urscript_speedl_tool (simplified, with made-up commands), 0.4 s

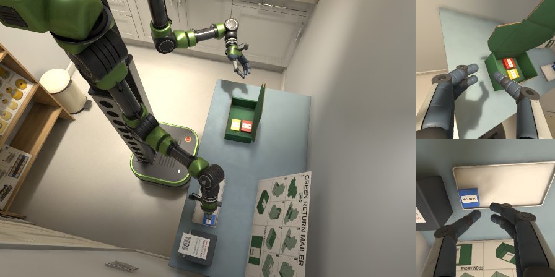R 23 1112 177, 8 100 -1, 19 -1 98, 16, tips 0 -17 145, 12 16 147, -12 16 147. L 195 1055 840, 50 60 -62, -53 -35 -77, 26, tips 0 22 146, 12 -21 147, -12 -21 147. Base. Camera 2105, 1 91 41, 100 -1 0

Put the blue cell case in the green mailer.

right: speedl(in_tool([0.002, -0.046, 0.023, -0.01, 0.04, 0.00]), a=5)
right: rq_move(223)
right: set_thumb([0.000, 0.000, 0.000])
right: set_index([0.000, 0.000, 0.000])
right: set_middle([0.000, 0.000, 0.000])
left: speedl(in_tool([0.000, 0.001, 0.001, 0.00, 0.00, 0.00]), a=5)
left: rq_move(202)
left: set_thumb([0.000, 0.000, 0.000])
left: set_index([0.000, 0.000, 0.000])
left: set_middle([0.000, 0.000, 0.000])
set_base([0.000, 0.000, 0.000])
